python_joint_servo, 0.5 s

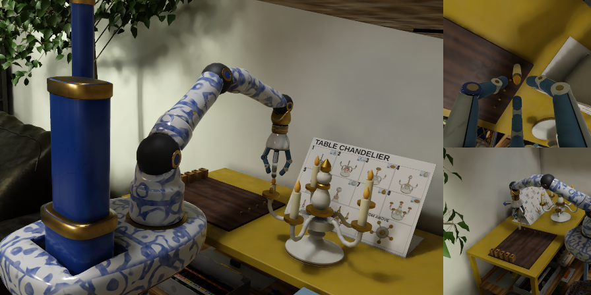R joints -17 52 -29 66 25 68 80, 646 15 128, 0 0 -100, -3 -100 0, 38, tips 0 -27 147, 24 13 147, -24 14 147. Torso joints 509. Base. Camera -631 -772 582, 75 62 -25, 65 -76 7
arm.servo_j([-0.293, 0.909, -0.514, 1.149, 0.432, 1.191, 1.391])
arm.gripper.move(0.038)
arm.move_thumb(0.000, -0.027, 0.147)
arm.move_index(0.024, 0.013, 0.147)
arm.move_middle(-0.024, 0.014, 0.147)
torso.move(0.509)
base.move(0.000, 0.000, 0.000)

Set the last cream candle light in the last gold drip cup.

arm.servo_j([-0.297, 0.944, -0.511, 1.181, 0.456, 1.128, 1.375])
